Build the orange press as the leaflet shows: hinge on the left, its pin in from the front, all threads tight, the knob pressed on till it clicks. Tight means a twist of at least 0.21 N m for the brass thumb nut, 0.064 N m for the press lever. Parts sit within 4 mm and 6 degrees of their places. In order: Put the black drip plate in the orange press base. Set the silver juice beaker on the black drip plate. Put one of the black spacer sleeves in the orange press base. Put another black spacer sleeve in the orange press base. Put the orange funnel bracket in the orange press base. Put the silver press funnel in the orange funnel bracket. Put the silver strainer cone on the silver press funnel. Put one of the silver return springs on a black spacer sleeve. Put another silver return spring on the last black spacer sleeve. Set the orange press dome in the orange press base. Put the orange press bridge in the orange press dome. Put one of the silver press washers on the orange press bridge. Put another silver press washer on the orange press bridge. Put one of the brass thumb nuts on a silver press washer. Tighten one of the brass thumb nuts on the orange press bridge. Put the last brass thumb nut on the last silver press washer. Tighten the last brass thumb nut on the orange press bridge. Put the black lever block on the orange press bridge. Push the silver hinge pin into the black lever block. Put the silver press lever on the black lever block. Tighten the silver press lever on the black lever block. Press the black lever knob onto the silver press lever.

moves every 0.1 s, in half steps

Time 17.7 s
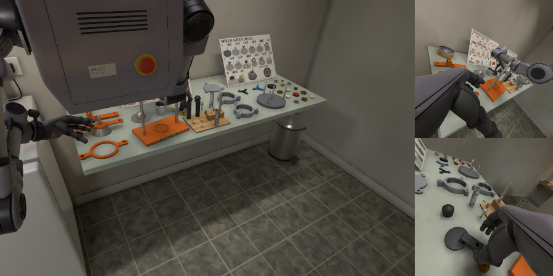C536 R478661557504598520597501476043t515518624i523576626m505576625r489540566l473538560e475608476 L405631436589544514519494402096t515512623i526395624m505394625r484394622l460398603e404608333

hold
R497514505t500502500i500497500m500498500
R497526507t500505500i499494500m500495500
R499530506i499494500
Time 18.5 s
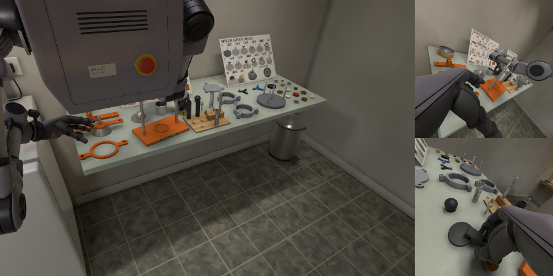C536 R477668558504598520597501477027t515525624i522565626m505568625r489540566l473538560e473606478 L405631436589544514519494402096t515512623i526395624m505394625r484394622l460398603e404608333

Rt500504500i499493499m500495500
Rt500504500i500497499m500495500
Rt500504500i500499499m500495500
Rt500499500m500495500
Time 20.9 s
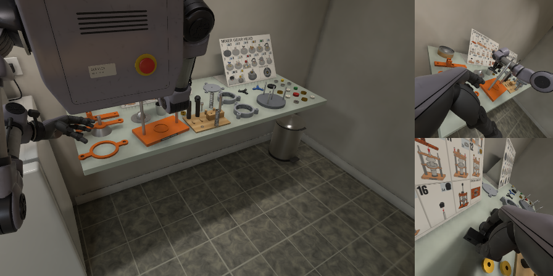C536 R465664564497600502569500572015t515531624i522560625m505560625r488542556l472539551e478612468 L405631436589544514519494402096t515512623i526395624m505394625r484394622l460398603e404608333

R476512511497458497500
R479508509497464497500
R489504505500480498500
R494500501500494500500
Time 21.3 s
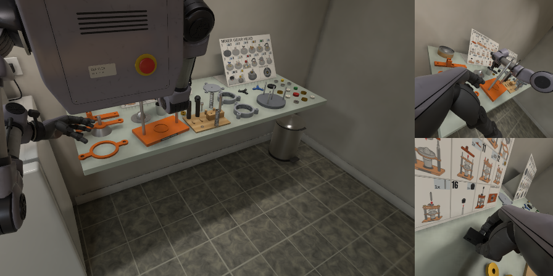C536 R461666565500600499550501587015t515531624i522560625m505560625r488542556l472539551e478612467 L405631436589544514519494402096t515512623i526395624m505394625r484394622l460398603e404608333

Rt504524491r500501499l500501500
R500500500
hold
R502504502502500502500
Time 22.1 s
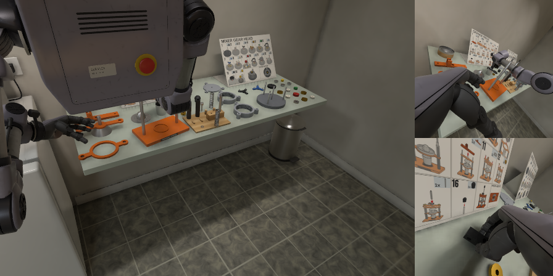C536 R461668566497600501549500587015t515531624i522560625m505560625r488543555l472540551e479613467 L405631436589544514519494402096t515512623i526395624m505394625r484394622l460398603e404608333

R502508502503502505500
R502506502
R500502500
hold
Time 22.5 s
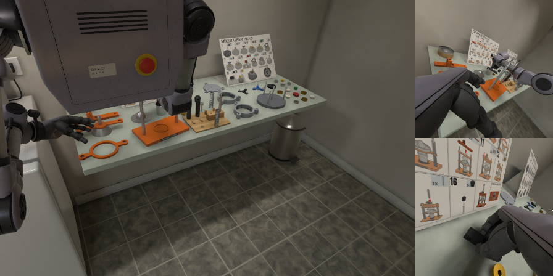C536 R462669566494600503550500587015t515531624i522560625m505560625r488543555l472540551e480613466 L405631436589544514519494402096t515512623i526395624m505394625r484394622l460398603e404608333

hold
Rt502518494i499490496m500492497
Rt501506498i500496499m500497499
Rt500499500i500501500m500501500
hold
Ri500501500m500501500
Rt500500499i500501500m500501500
Rt500498500i500503500m500503500
Rt500496500i501505500m500505500r500499503l500499502
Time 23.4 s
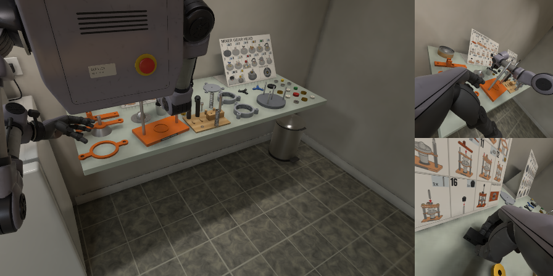C536 R461669566494600503550500587020t515528624i522563625m505563625r488543555l472540551e480613466 L405631436589544514519494402096t515512623i526395624m505394625r484394622l460398603e404608333

Rt500496500m500505500r500499505l500499504
Rt499500500i500502500m500502500r500499505l500499504
R502484500t500498500i500503500m500504500r500499505l500499505
R502462500t500495500i501506500m500506500r500499505l500499504
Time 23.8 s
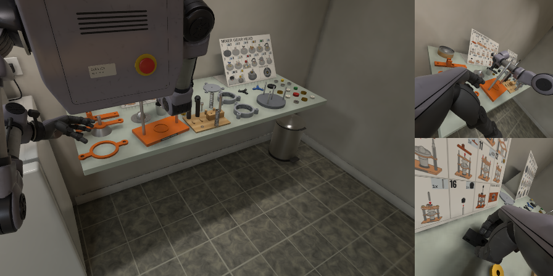C536 R462667566494600503550500587028t515525624i522568625m505568625r489541562l473539556e480613466 L405631436589544514519494402096t515512623i526395624m505394625r484394622l460398603e404608333

R501444494500490498500t500491500i501510500m500510500r500499505l500499504
R497434484499478494500t500489500i501511500m500511500
R494430475499470494500t500489500i501511500m500511500
R493428469497466495500t500488500i501511500m500511500
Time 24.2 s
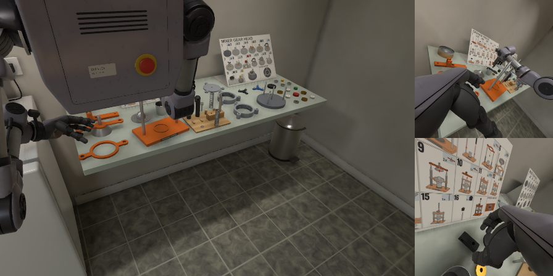C536 R461653562497600502534499594054t515513624i524581625m505581625r489540566l473538559e483615462 L405631436589544514519494402096t515512623i526395624m505394625r484394622l460398603e404608333

R498424462497462495500t500490500i501510500m500510500
R501422459497458497500
R508430461498454498500m500503500
R515436468498448498500
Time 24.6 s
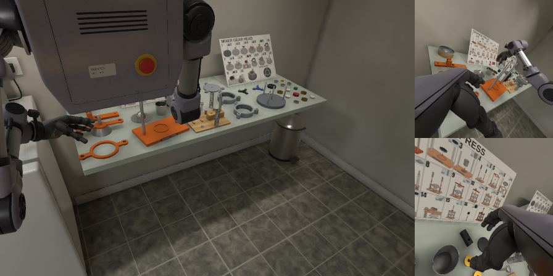C536 R462637553499600501502499600070t515504624i524589625m505589625r489541566l473538559e489617458 L405631436589544514519494402096t515512623i526395624m505394625r484394622l460398603e404608333

R523454483498444498500
R527474502498442500500
R531496518496440501500
R535520529494442499500
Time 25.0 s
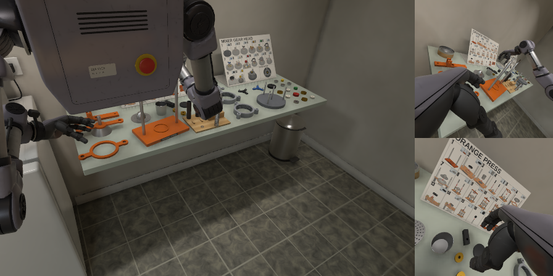C536 R468633554501600499460501592070t515504624i524589625m505589625r489541566l473538559e509614464 L405631436589544514519494402096t515512623i526395624m505394625r484394622l460398603e404608333

R535544539492446500500
R533560546494450501500
R530568545498456502500
R528574543501460504500
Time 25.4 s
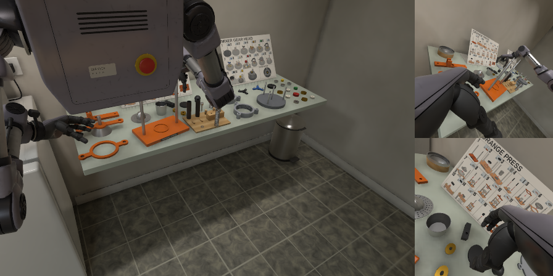C536 R474646563502600496430504571070t515504624i524589625m505589625r489541566l473538559e519607473 L405631436589544514519494402096t515512623i526395624m505394625r484394622l460398603e404608333

R527580539503464503500
R526576535507468503500
R522568528507472503500
R518554518505476503500
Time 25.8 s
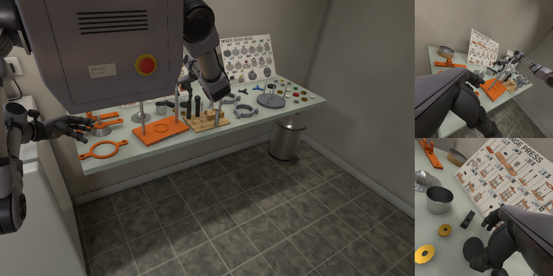C536 R479661570500600499415501553070t515504624i524589625m505589625r489541566l473538559e516603480 L405631436589544514519494402096t515512623i526395624m505394625r484394622l460398603e404608333

R510532510504486501500
hold
R500502500500500500500
hold
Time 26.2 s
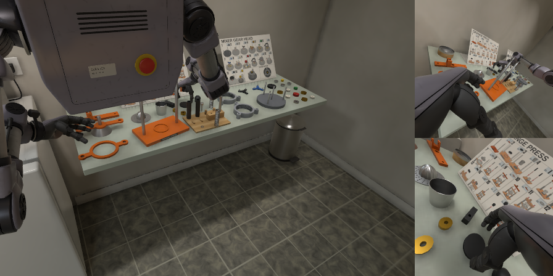C536 R480664571500600500413500549070t515504624i524589625m505589625r489541566l473538559e515602482 L405631436589544514519494402096t515512623i526395624m505394625r484394622l460398603e404608333

hold
R502514500t500502500i500499500m500499500
R502528500t500503500
R502528500t500508500i500496500m500496500r500500499l500500499
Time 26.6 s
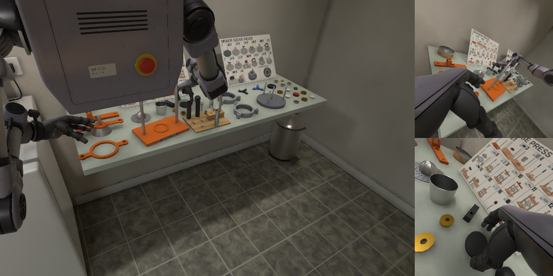C536 R480668571500600500413500549068t515506624i524588625m505588625r489541566l473538559e513602483 L405631436589544514519494402096t515512623i526395624m505394625r484394622l460398603e404608333

R502524500t500502500i500499500m500499500r500499500l500499500
R502520500i500499500m500499500
R500516500t500497500r500500501l500500501
R498508500
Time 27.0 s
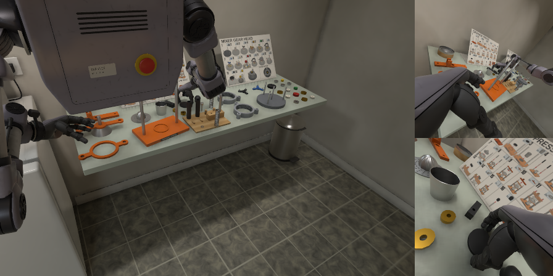C536 R480671571500600500413499549065t516507624i524587625m505586625r489540566l473537560e512602484 L405631436589544514519494402096t515512623i526395624m505394625r484394622l460398603e404608333

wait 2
Rt499502500i500498500m500499500
Rt499506500i500495500m500495500
hold
Ri500495500
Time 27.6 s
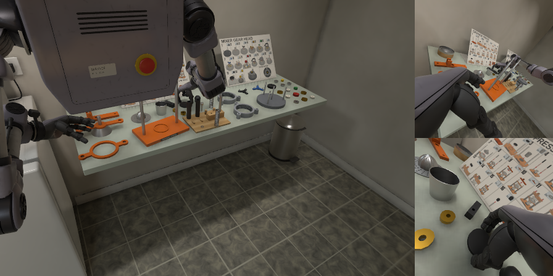C536 R480671571500600500413500549059t515509624i524584625m505582625r489540566l473538560e511602484 L405631436589544514519494402096t515512623i526395624m505394625r484394622l460398603e404608333

Rt500506500i500495500m500495500
Ri500495500
Ri500495500m500495500
Rt500501500i500495500m500501500
hold
Rt500503500i500499500m500499500
Rt501508500i500498500m500496500r500500498l500500498
Rt501509500i500497500r500500497
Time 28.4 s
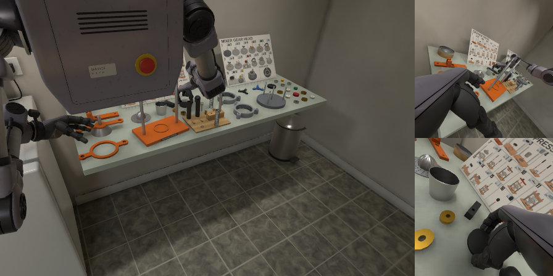C536 R480671571500600500413499549055t515510624i523580625m505579625r489540566l473538560e511602484 L405631436589544514519494402096t515512623i526395624m505394625r484394622l460398603e404608333

Rl500500497
Ri500496500r500500497
Rm500496499r500500497l500500498
Rt500509499l500500498
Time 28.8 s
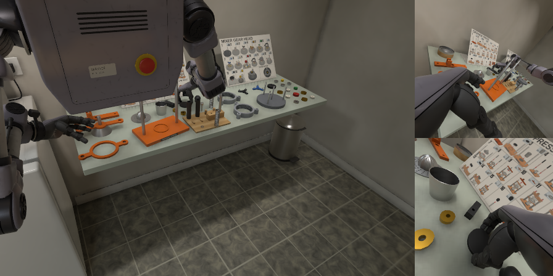C536 R480671571500600500413500549054t515511624i523580626m505578625r489540561l473538556e511602484 L405631436589544514519494402096t515512623i526395624m505394625r484394622l460398603e404608333

Rr500500497l500500498
R501506496
R501498496r500501497l500501498
R499488494
R492470492500500498500
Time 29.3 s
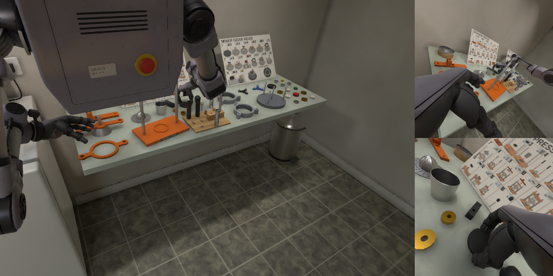C536 R480670570500600500413500549053t514511624i523580626m505579625r488541558l473539554e512603483 L405631436589544514519494402096t515512623i526395624m505394625r484394622l460398603e404608333

R482456485499500496500t501508500r500501499l500501499
R469440472497500497500
R461426461493500497500
R456420456493500495500
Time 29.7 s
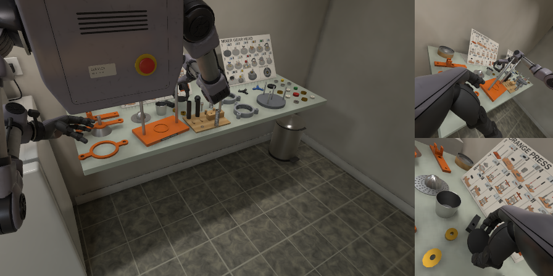C536 R474657565502600498413503550053t515511624i523580626m505579625r488542557l472539553e516605478 L405631436589544514519494402096t515512623i526395624m505394625r484394622l460398603e404608333

R455420455492500493500
R452424447494500493500
R448432440496500491500
R443446428498500490500
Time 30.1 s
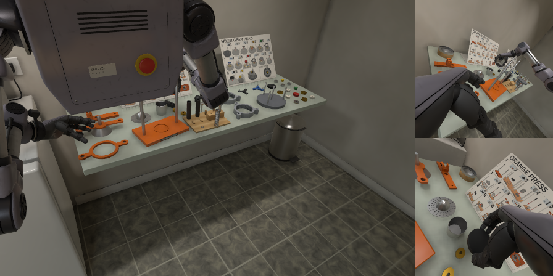C536 R464641553508600495414509550053t515511624i523580626m505579625r488542557l472539553e513608473 L405631436589544514519494402096t515512623i526395624m505394625r484394622l460398603e404608333

R440460421500500492500
R443476416502500491500
R443488410505500493500
R450500404503502495500
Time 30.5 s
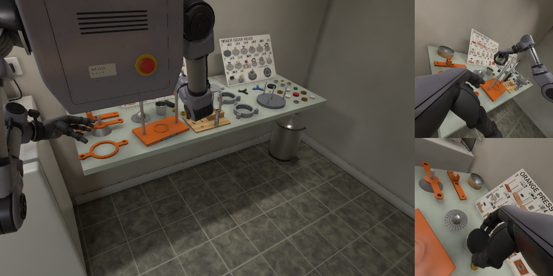C536 R452635536514599498415513550053t515511624i523580626m505579625r488542557l472539553e498616460 L405631436589544514519494402096t515512623i526395624m505394625r484394622l460398603e404608333

R462512400503502497500
R480526400502504502500
R498542408503506505500
R515560419502506508500
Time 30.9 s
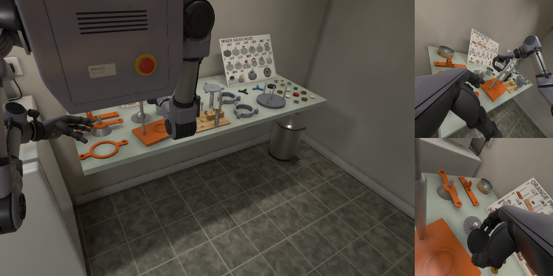C536 R447638517513599500416511553053t515511624i523580626m505579625r488542557l472539553e486620434 L405631436589544514519494402096t515512623i526395624m505394625r484394622l460398603e404608333

R529574434503506512500
R535576455501504514500
R536576470501502514500
R530564485498502511500
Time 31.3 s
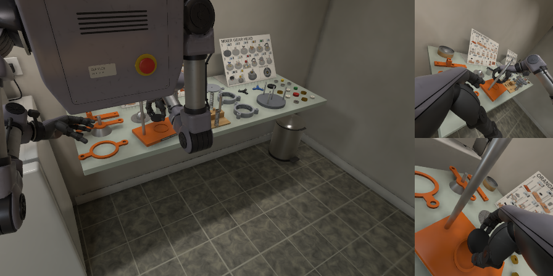C536 R453653505505600501417503556053t515511624i523580626m505579625r488542557l472539553e502619418 L405631436589544514519494402096t515512623i526395624m505394625r484394622l460398603e404608333

R523550493498502509500
R514526499
hold
hold
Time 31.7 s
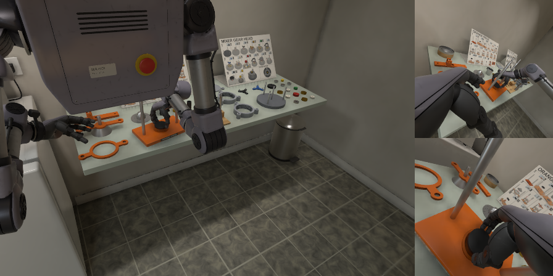C536 R457662503500600500418499557053t515511624i523580626m505579625r488542557l472539553e510617417 L405631436589544514519494402096t515512623i526395624m505394625r484394622l460398603e404608333

R498500500
hold
R500504500
R500506500
